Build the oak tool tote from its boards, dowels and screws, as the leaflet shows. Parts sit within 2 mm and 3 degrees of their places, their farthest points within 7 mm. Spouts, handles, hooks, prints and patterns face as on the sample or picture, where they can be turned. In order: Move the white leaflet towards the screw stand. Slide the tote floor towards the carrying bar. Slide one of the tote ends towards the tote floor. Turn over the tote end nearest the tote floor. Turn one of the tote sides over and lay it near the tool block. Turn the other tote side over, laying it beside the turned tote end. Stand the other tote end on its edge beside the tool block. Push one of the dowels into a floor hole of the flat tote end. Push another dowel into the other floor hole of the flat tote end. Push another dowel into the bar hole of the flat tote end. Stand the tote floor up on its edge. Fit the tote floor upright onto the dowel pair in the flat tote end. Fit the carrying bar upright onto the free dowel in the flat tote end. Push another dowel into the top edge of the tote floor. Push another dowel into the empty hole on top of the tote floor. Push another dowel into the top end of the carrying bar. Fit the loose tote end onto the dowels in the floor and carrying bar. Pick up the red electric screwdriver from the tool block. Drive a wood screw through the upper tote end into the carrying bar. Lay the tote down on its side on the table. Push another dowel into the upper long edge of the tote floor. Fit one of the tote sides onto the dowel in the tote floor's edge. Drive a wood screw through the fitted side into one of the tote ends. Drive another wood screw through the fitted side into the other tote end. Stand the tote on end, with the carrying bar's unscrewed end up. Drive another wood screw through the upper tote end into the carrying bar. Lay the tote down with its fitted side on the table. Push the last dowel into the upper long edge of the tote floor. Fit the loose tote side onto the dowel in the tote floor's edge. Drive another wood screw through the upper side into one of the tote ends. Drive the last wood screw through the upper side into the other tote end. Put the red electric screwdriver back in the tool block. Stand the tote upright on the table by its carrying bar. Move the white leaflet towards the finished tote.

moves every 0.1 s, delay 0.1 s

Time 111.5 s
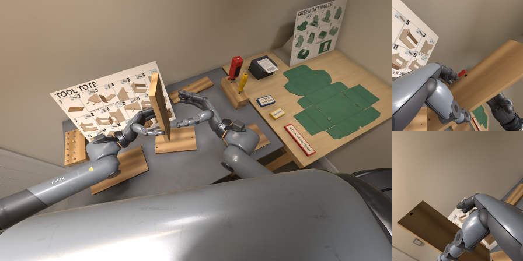C563 R487599320400497501501500600096t517487622i529605624m506607624r482606621e593608228 L468615317600501500500499400074t517496624i528406625m506406624r483406621e375578227 E491562

Li499521500r499506501
R499500499 Li499521500r499506501
R489500498499499500500 Li499521500r499506501
R478500496498498500500 Li499521500r499505500
R475499496 Li499521500r499505500
R477499497499499500500 Li499521500r499505500
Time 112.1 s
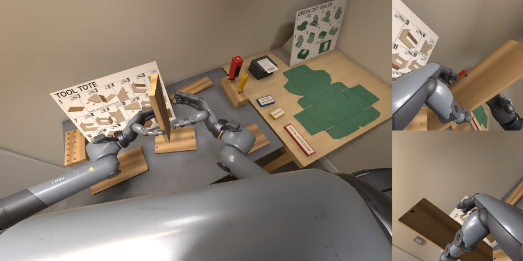C562 R482599319400496499499502600096t517487622i529605624m506607624r482606621e589610229 L468615317600501500500499400074t517496624i528406625m506406624r483406621e375578228 E491562

R481499498 Li499521500r499505500
R485499499 Li499521500r499505500
R492500499 Li499521500r499506501
Li499521500r499506501
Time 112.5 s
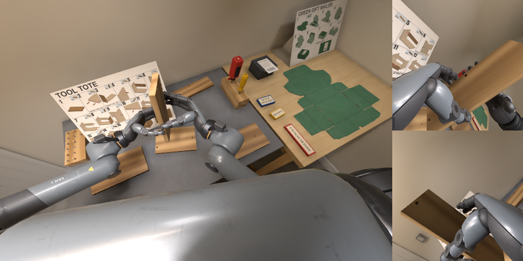C563 R473599318400496498498503600096t517487622i529605624m506607624r482606621e582614230 L469615317600501500500499400074t517496624i528406625m506406624r483406621e375578228 E491562

Li499521500r499506501
Li499521500r499505500
R500499500 Li499521500r499505500
Rt500511502i500496501m500495500r500496500 Li499521500r499505500
Rt500516502i499490501m500489500r501491500 Li499521500r499505500
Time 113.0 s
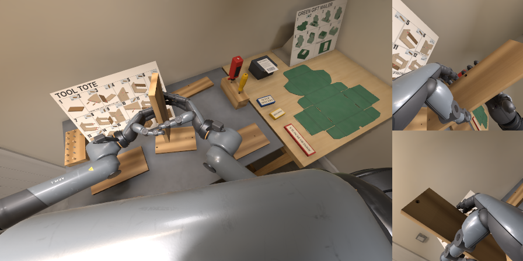C563 R473598318400497498498503600096t517487622i529605624m506607624r482606621e581615229 L468615317600501500500499400074t517496624i528406625m506406624r483406621e375578228 E491562

Rt500516501i499489500m500487500r501489500 Li499521500r499505501
Rt500511500i499491499m500487500r501489500 Li499521500r499506501
Rt500499500i500504500m500497501 Li499520500r499506501
Rt500511501i500496502m500497501r500499500 Lt505460494i499520500r499505500
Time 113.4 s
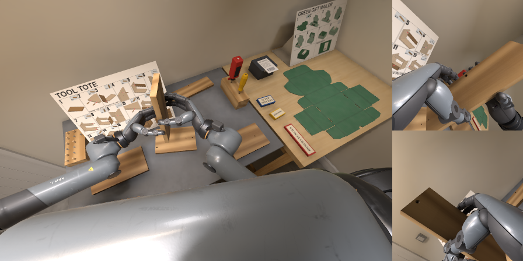C563 R473598318400497498498502600076t517502624i528595624m506595624r483595621e581615230 L469615317600501500500499400074t517496623i528406625m506406624r483406621e375578228 E491562

Rt501527499i499487502m500494500r500498500 Li499520500r499505500
Rt502540494i498478500m500489499r500496500 Li499520500r499505500
Rt502538495m500488499r500495500 Li499520500r499505500
Rm500487499r500494501 Li499520500r499505501
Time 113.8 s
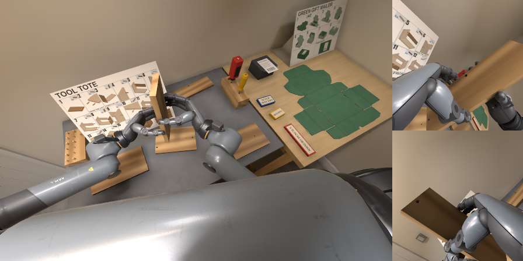C563 R473598318400496498498502600074t517505624i528595625m506595625r483596621e581615230 L469615317600501500500499400074t517496623i528406625m506406624r483406621e375578228 E491562

Li499520500r499506501
Li499520500m499511500r499506501
Li499520500r498505500
Lt503476499i500512501m500507500r499503500
Lt500496500i500502500m500501500r500501500
Lt500501500i500499500m500499500r500499500
Lt500501500i500498500m500498500r500498500
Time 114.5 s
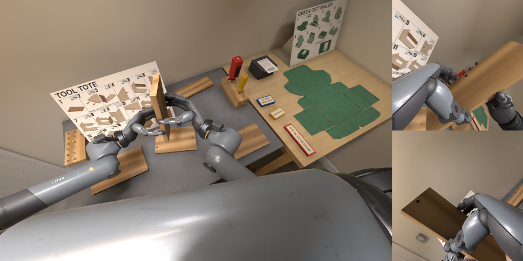C563 R473598318400497498498502600074t517505624i528594625m506595624r483596621e581615230 L468615317600501500500499400076t517498623i528405625m506405625r483405621e375578228 E491562

Lt501501500i500498500m500498500r500498500
Lt501501500i500498500m500498500r500497500
Lt500507500i500497501m500494500r499493500
Rt504537494r500495500 Lt500512499i501494500m500490500r499493500
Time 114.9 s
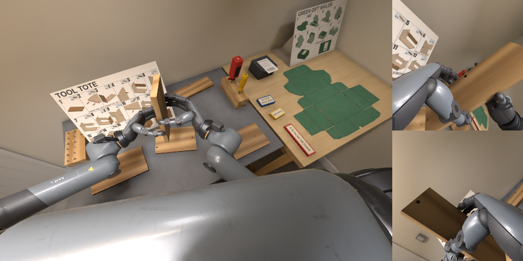C563 R473599318400497498498503600074t516505624i528594625m506595624r483596621e581615230 L468615317600501500500499400081t517500623i528402625m506402625r483402621e375578228 E491562

Lt500511499i501493499r499494500
Lr500496500
Lt500501500r500497500
Lm500501500r500499500
Li500499500m500502500r500501500
L500500500r500502500
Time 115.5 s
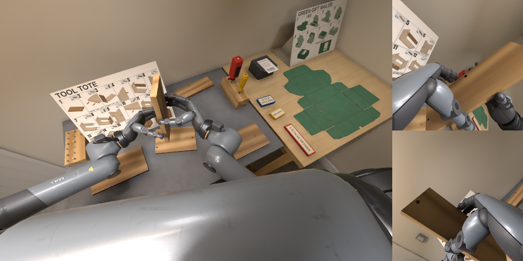C563 R473598318400497498498503600074t516505624i528594625m506595624r483596621e581615230 L468615317600501500500499400096t517512622i529396624m506393625r482393621e375578227 E491562

Rt505537495r500494501
hold
hold
R504506506501499495500 L486500500
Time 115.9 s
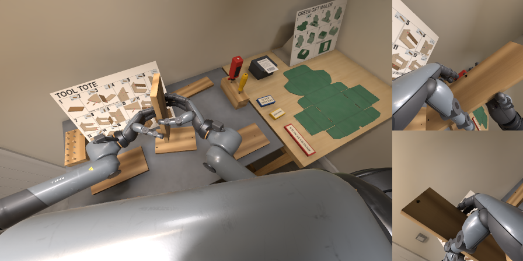C563 R473598318400497498498503600074t517504624i528594625m506595624r483595621e581615230 L468615317600501500500499400096t517511622i529395624m506395625r482395621e375578228 E491562

R507512512502497490500e521495527 L473499499
R510517518503496486500e529491538 L470500500
R512520521504496484500e529487541 L475500501
R513521522504496483500 L485499501
